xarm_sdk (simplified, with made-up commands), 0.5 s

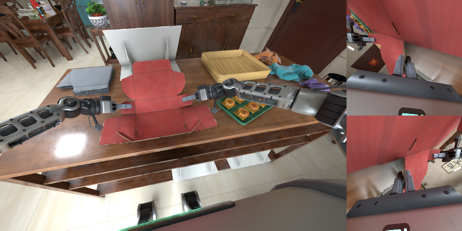R 533 -163 44, 38 79 -49, -62 61 50, 7. L 538 119 44, 36 -80 -49, 64 59 -50, 7. Base. Head -12 50. Camera 115 -15 441, 63 -13 -77, -20 -98 0
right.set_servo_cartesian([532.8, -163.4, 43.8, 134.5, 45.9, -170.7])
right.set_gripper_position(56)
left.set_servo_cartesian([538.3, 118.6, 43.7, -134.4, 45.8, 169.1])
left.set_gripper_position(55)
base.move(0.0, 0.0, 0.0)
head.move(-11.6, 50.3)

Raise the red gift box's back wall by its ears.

right.set_servo_cartesian([522.8, -167.7, 38.7, 160.7, 61.2, -121.9])
right.set_gripper_position(2)
left.set_servo_cartesian([528.1, 123.6, 38.8, -160.3, 61.4, 120.7])
left.set_gripper_position(2)
head.move(-11.5, 50.3)
